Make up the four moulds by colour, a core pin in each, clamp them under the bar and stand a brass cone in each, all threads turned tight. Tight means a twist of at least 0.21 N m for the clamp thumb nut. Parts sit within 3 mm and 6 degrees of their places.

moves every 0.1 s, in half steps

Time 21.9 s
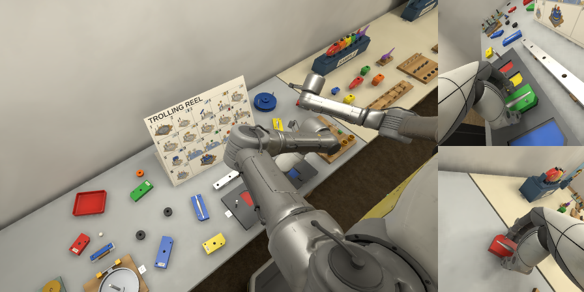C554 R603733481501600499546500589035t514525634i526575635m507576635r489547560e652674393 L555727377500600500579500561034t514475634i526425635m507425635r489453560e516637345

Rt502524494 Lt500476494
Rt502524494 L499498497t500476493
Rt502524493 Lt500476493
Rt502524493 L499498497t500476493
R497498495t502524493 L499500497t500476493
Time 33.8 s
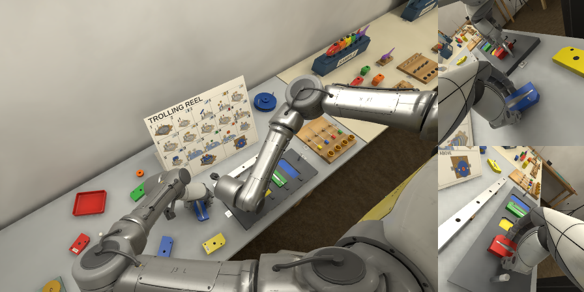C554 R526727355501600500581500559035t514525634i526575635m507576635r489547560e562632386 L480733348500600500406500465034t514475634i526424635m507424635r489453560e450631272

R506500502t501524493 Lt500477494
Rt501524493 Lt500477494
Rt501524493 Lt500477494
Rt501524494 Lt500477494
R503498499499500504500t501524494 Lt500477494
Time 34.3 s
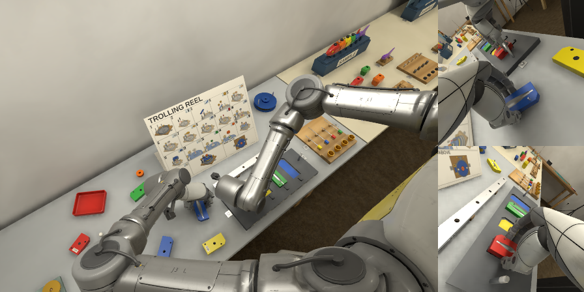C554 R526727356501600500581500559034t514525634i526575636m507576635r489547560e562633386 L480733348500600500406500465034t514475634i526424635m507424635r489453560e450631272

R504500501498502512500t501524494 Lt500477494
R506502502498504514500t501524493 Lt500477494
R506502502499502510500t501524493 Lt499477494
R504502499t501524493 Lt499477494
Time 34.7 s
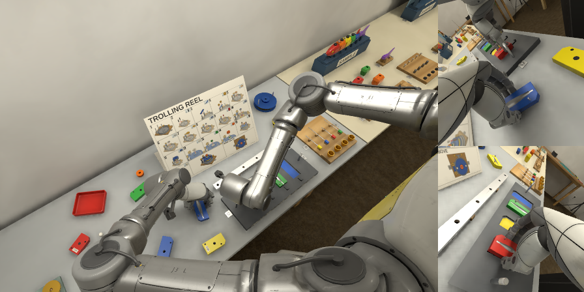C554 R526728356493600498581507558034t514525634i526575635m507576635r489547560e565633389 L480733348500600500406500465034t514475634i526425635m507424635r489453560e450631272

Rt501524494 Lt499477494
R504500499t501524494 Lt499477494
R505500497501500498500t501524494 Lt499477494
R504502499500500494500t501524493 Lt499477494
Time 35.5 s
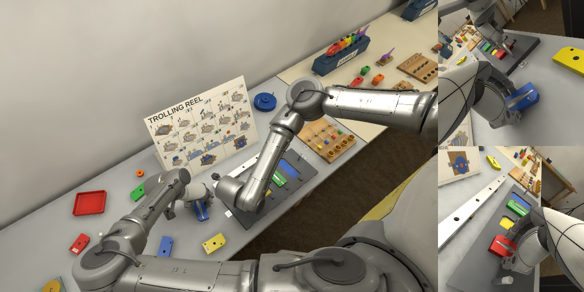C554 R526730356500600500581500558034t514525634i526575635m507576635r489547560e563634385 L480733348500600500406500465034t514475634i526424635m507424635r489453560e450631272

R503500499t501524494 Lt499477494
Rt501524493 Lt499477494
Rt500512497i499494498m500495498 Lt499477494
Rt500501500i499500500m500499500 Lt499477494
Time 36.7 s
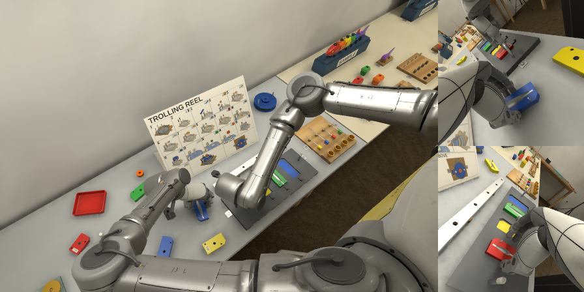C554 R527723356500600499583500556047t513519634i526582635m507582635r489546561e563630388 L479733348500600500406500465034t514475634i526424635m507424635r489453560e450631272

R543422512498544499500r500497507e528458551 Lt499477494
R563444518498568499500r500498507 Lt499477494
R575468522501584498500 Lt499477494
R578488525499588497500r500500503 Lt498477494
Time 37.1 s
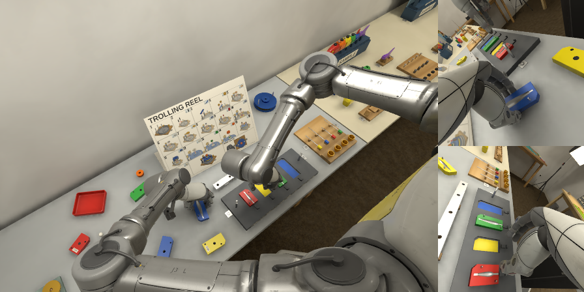C554 R538711359499600500599501514050t513518634i526584635m507583635r489543570e574624401 L480733348500600500406500465034t514475634i526425635m507424635r489453560e450631272

R577498529499588497500 Lt498477494
R574500532499590497500e609504566 Lt498477494
R570500537499590497500 Lt498477494
R566500542499590497500 Lt498477494
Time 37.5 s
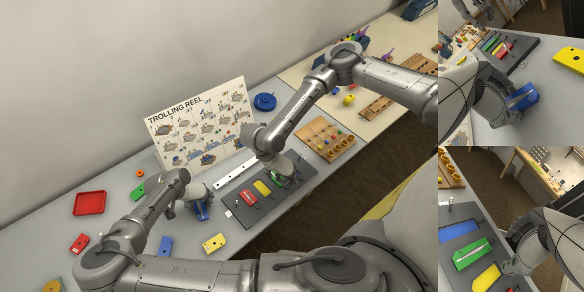C554 R553711366500600500587500451050t513518634i526584635m507583635r489544571e597626416 L480733348500600500406500465034t514475634i526424635m507424635r489453560e450631272

R561500547498590499500 Lt498477494
R559500552500588500500 Lt498477494
R554500559500588500500e637486525 Lt498477494
R549500562500588500500e632480515 Lt498477494
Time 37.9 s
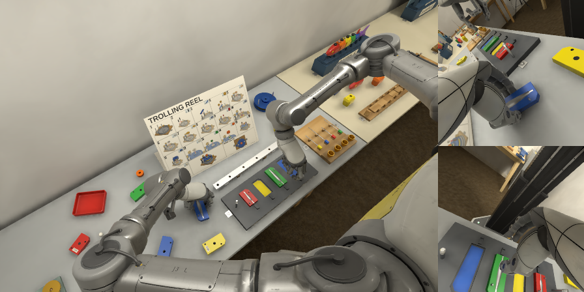C554 R565711377500600500538500408050t513518634i526584635m507583635r489544571e627624423 L480733348500600500406500465034t514475634i526425635m507424635r489453560e450631272

R546498567498588499500e627478505 Lt498477494
R540498572500588500500e621476497 Lt498477494
R536500579500586500500e611478489 Lt498477494
R533500582499586502500e600478484 Lt498477494
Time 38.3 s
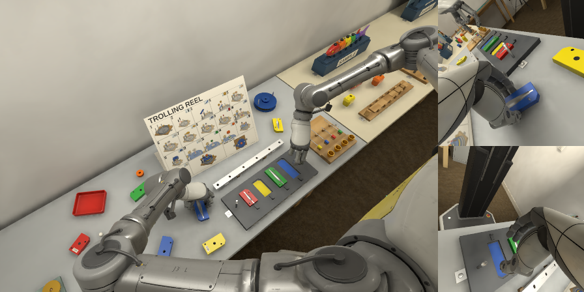C554 R574711393501600500473500404050t513518634i526584635m507583635r489544571e653619423 L480733348500600500406500465034t514475634i526425635m507424635r489453560e450631272

R527500586501586503500e588474482 Lt498477494
R523500591502588501500 Lt498477494
R520500595500588500500 Lt498477494
R516498600502586501500 Lt498477494
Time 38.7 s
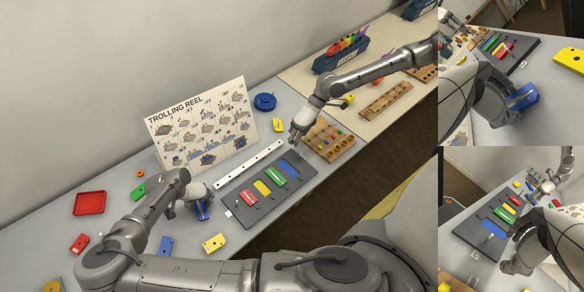C554 R579711413501600499420500440050t513518634i526584635m507583635r489544571e670613419 L480733348500600500406499465034t514475634i526425635m507424635r489453560e450631272

R504500606502582501500 Lt498477494
R485500613502578501500 Lt498477494
R461502609502560501500e472518510 Lt498477494
R435508597504534501500 Lt498477494
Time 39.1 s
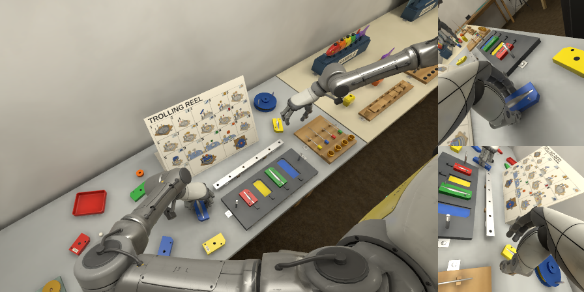C554 R577711436500600498400500492050t513518634i526584635m507583635r489544571e672613418 L480733348499600500406499465034t514475634i526425635m507424635r489453560e450631272

R433526573504514501500 Lt498477494
R451552541 Lt498477494
R474564517 Lt498477494
R491558503 Lt498477494
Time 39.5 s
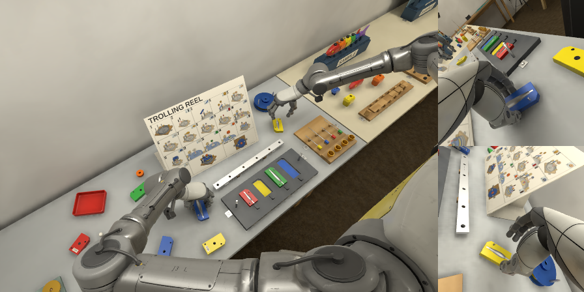C554 R566720448500600499400500498050t513518634i526584635m507583635r489544571e660623421 L480733348500600500406499465034t514475634i526425635m507424635r489453560e450631272

R499538497 Lt498477494
R499516496 Lt498477494i499511498
Lt497477494
Lt497477494
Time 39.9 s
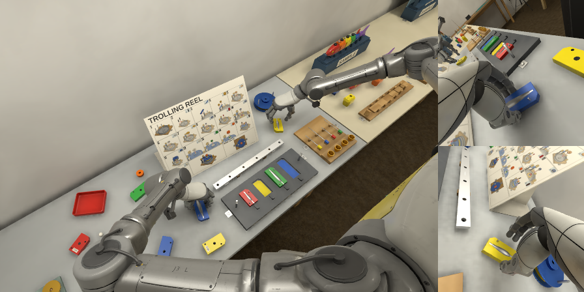C554 R566726448500600500400500498050t513518634i526584635m507583635r489544571e658626420 L480733348500600500406499465034t514475634i526425635m507424635r489453560e450631272

Lt497477493
Lt497477493
R501498496500502500500 Lt497477493
R499496496 Lt497477493
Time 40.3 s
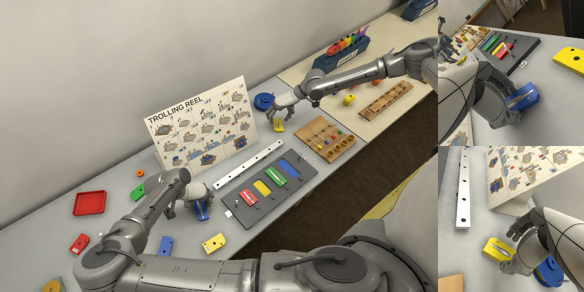C554 R566726448500600500400500499050t513518634i526584635m507583635r489544571e658626420 L480733348500600500406500465034t514475633i526425635m507424635r489453560e450631272

Lt497477494
Lt497477494
Lt497477494
Lt497477493
R501500496 Lt497477493
R499512496500498500500 Lt497477493
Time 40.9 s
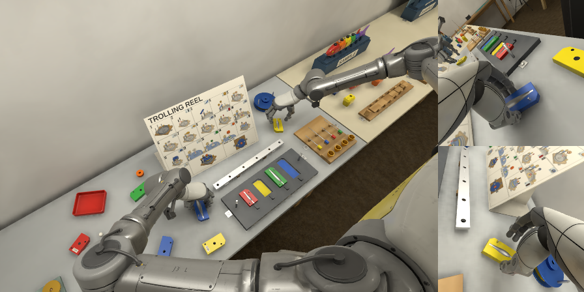C554 R566726448500600500400500499050t513518634i526584635m507583635r489544571e658626420 L480733348500600500406500465034t514475633i526425635m507424635r489453560e450631272

R499524497t500502500i500498500m500498500 Lt497477494
R501530498t501505500i500495500m500495500 Lt497477494
R501528498t501505500e479516500 Lt497477494
R501516498t501505500i500495500m500495500e483510501 Lt497477494
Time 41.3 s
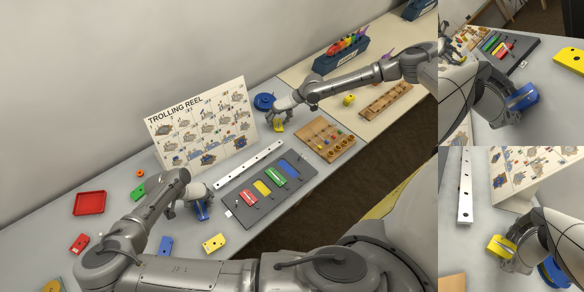C554 R566732448500600499400500498042t514521634i526579635m507579635r489544571e655630420 L480733348500600500406499465034t514475633i526425635m507424635r489453560e450631272

Rt501504500i500495500m500495500 Lt497477494
R501498496t500499500i500495500m500495500 Lt497477493
R501498496t500501500i500499500m500499500 Lt497477493
Rt501511498i499497499m499496498r500500499 Lt497477493
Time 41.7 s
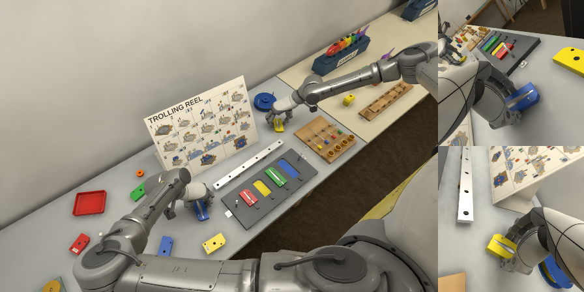C554 R566733448500600500400500498038t514521634i526575636m507575636r489544571e655630420 L480733348500600500406500465034t514475633i526425635m507425635r489453560e450631272

Rt502522495i499493498m499493497r500500497 Lt497477494
Rt502526493i499490497m499490496 Lt497477494
Rt502524493i499489497m500489496r500500497 Lt497477494
R501494498t502524493i498488497m500488496r500500497 Lt497477494
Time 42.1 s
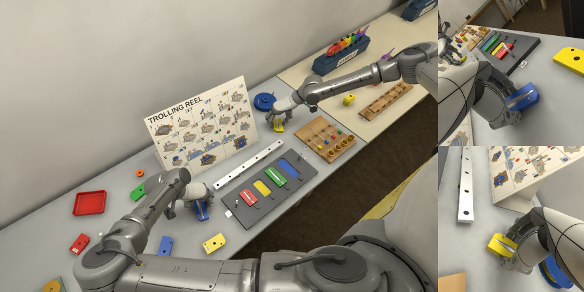C554 R566733448500600500400500498035t514525634i526576635m507576635r489544568e655630420 L480733348500600500406500465034t514476633i526425635m507425635r489453560e450631272

R501478498t502524493r500500497 Lt497477494
R501456496t502524493r500500497 Lt497477494
R499426491500492500500t502524493r500501497 Lt497477494
R497408482501480498500t502524493r500501497 Lt497477493i498511497
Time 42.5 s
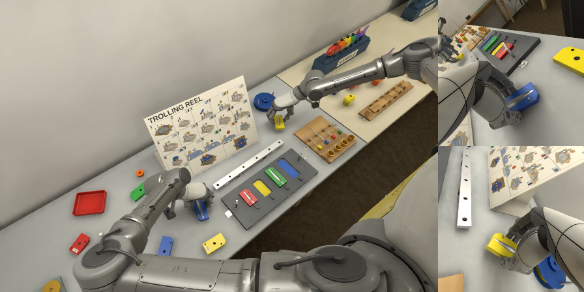C554 R565724447500600500400500496035t514525634i525576635m507576635r489544564e658625421 L480733348500600500406500465034t514476634i526425635m507425635r489453560e450631272

R491416463501454498500t501524493r500501497 Lt497477493
R484436445500430500500t501524493r500501498 Lt497477494
R478458432497416501500t501524493 Lt497477494
R478478430498410499500t501524493r500502499e441518508 Lt497477494
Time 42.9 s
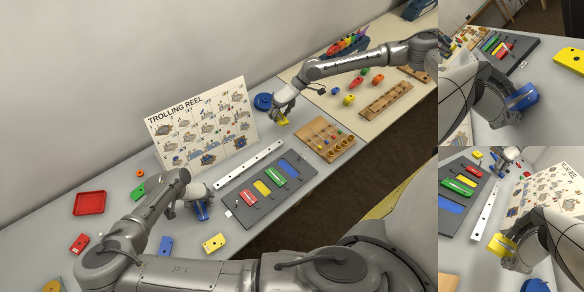C554 R563711437500600501412501452035t514525634i525576635m507576635r489545561e656620422 L480733348500600500406499465034t514476633i525425635m507425635r489453560e450631272

R478492430498410499500t501524493e426522508 Lt497477494
R478496430498410499500t501524493e416522507 Lt497477494
R479496428498410499500t501524493e413520504 Lt497477494
R479496428499410497500t501524493e408518500 Lt497476494
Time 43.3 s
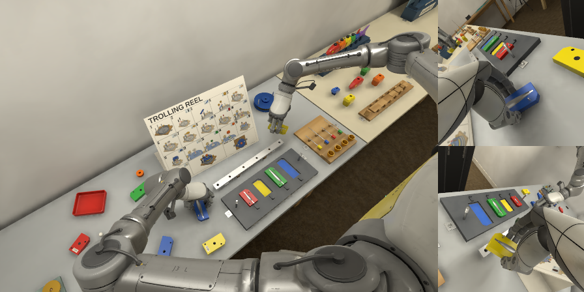C554 R558710423499600501460501408035t514525634i525576635m507576635r489547560e641624424 L480733348500600500406499465034t514476634i525425635m507425635r489453560e450631272

R480498431499410497500t501524493e403516496 Lt497476494
R480498431499410497500t501524493e404510492 Lt497476494
R480498431499412497500t501524493e403510488 Lt496476494
R480498431498412499500t500524493e406508485 Lt496476493
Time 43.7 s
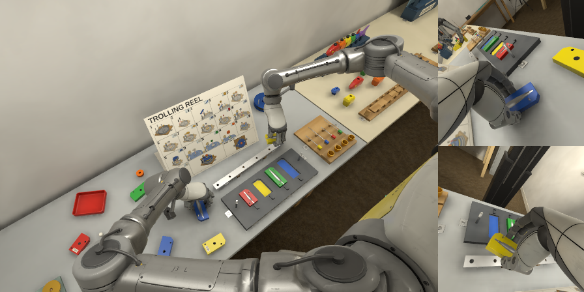C554 R554710409500600500525500403035t514525634i525576635m507576635r489547560e623626423 L480733348500600500406500465034t514476634i525425635m507425635r489453560e450631272

R480498431500410500500t500524493e407506481 Lt496476493
R481498429501410498500t500524493e407504476 Lt496476493
R480498431501412498500t500524493i499488497 Lt496477493
R480498431500412500500t500524493 Lt496477493
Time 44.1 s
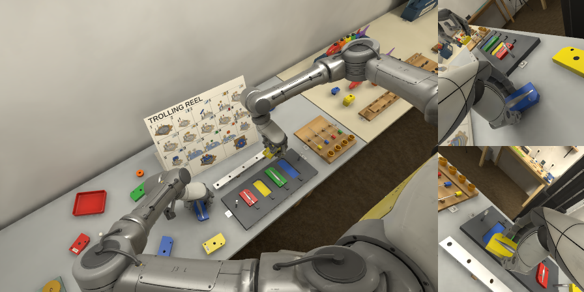C554 R549710395500600500580500439035t514525634i525576635m507576635r489547560e605626418 L480733348500600500406500465034t514476634i525425635m507425635r489453560e450631272

R482498431500410500500t500524493 Lt496477494
R482498431501412498500t500524493e412482466 Lt496477494
R482498431501412498500t500524493e409466463 Lt496477494
R481498433500414500500t500524493e412460459 Lt496476494
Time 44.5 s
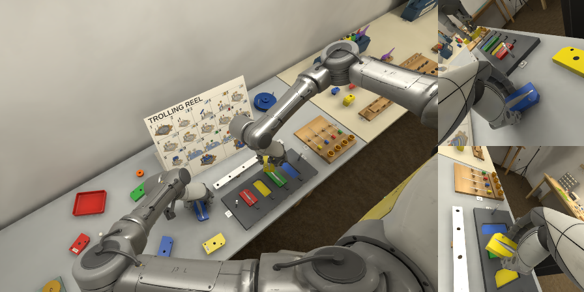C554 R544710380500600500600500502034t514525634i526576635m507576635r489547560e588623411 L480733348500600500406500465034t514476634i525425635m507425635r489453560e450631272

R483510434500414500500t500524493e417470452 Lt496476494
R486526439500420500500t500524493e430492450 Lt496476494m500510497
R491550455500442500500t500524493 Lt496477493
R496568473499466502500t500524493 Lt496477493
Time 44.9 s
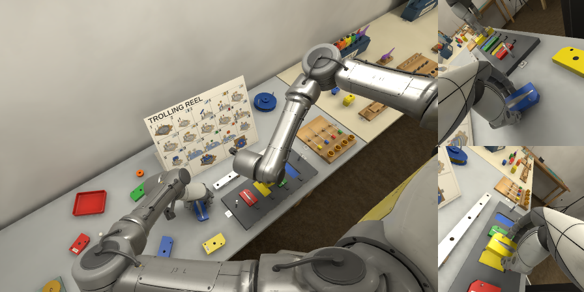C554 R541716367501600501583499555034t514525634i526576635m507576635r489547560e573621402 L479733348500600500406500465034t514476634i525425635m507425635r489453560e450631272

R501566490499486502500t499524493 Lt496477493
R503548499t499524493 Lt496477494
R504524501t499524493 Lt495477494
R502506501t499524493 Lt495477494
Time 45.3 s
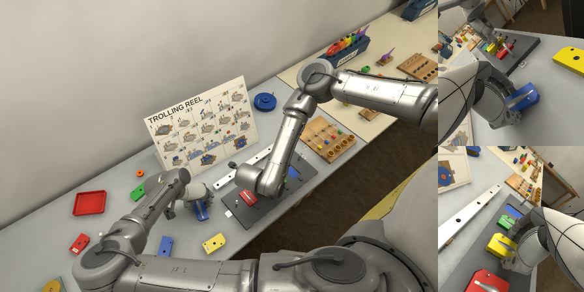C554 R540727366500600500579500561034t514525634i526576635m507576635r489547560e572629398 L480733348500600500406500465034t514476634i525425635m507425635r489453560e450631272

Rt499524493 Lt495477494
Rt499524493 Lt495477494
R504498499t499524493 Lt495476494
Rt499524493 Lt495476494
R504498501t499524493 Lt495477493
R506498502t499524493 Lt495477493
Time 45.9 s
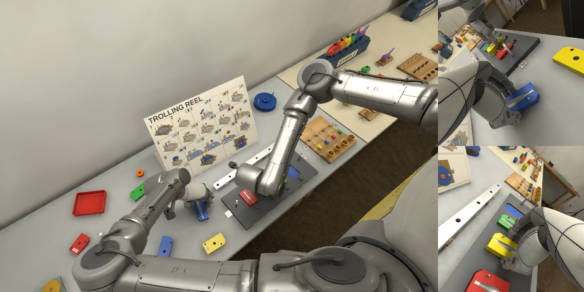C554 R540727366500600500580500561034t514525634i526576635m507576635r489547560e572629398 L480733348500600500406500465034t514476634i525425635m507425635r489453560e450631272

Rt499524493 Lt495477493
Rt499524493 Lt495477494
Rt499524493 Lt495477494
Rt499524493 Lt495477494
R504500501499498504500t499524493 Lt495477494
R504502501499498510500t499524493 Lt495477494i499510498
